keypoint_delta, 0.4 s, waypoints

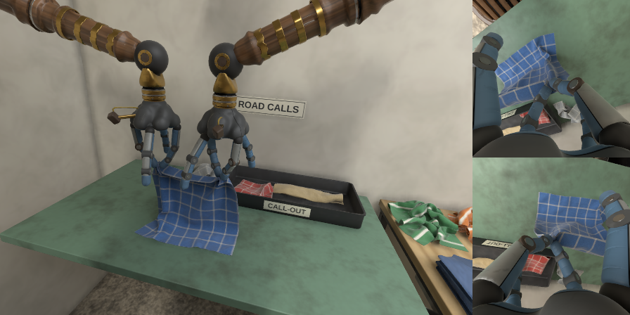R -24 276 587, 0 100 -1, -66 1 75, 0, tips 0 -9 180, 115 0 177, 1 10 181, -116 0 177. L -213 277 637, 0 100 -1, -100 0 -5, 0, tips 0 9 179, 116 0 177, 0 -11 179, -116 0 177. Base. Camera 485, 2 36 93, 100 -6 0

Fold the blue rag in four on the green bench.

R511531539502500498496500504t500513493i500500500m499481489r500500500 L510530539505500501496500501t500488493i500500500m500517490r500500500 B500500500
